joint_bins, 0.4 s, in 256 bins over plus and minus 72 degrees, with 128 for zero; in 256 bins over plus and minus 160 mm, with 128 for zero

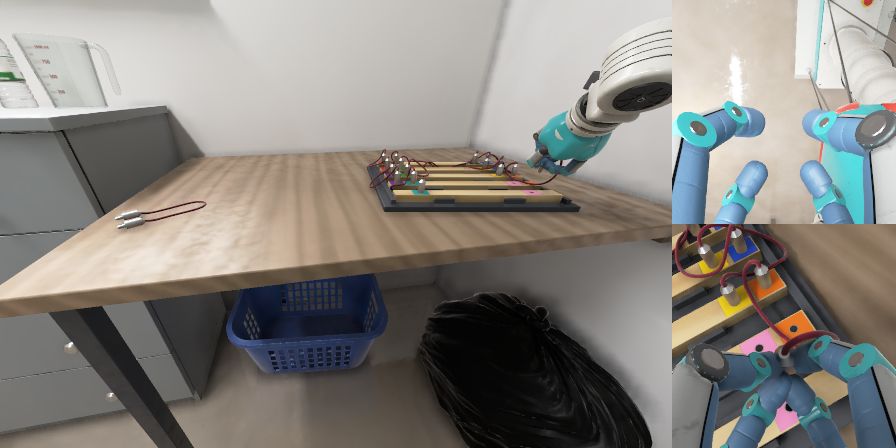R joints 36 84 -44 113 32 -71 -127, 515 -528 88, 61 -46 -65, -77 -14 -62, 3, tips 0 -10 120, 15 0 121, 0 6 116, -2 0 116. L joints 150 92 -112 134 -39 93 18, 232 280 309, -17 0 -99, 70 -71 -12, 34, tips 0 24 123, 24 0 123, 0 -24 123, -24 0 123. Torso joints 366. Base. Head -14 29. Camera 166 -23 204, 85 -22 -48, -25 -97 0

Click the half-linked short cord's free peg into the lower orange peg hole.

131 124 126 113 131 136 120 0 128 128 128 128 128 128 128 128 128 128 128 128 128 128 128 128 128 128 128 70 128 128 128 128 128 128 128 128 128 128 128 128 128 128 128 128 128 128
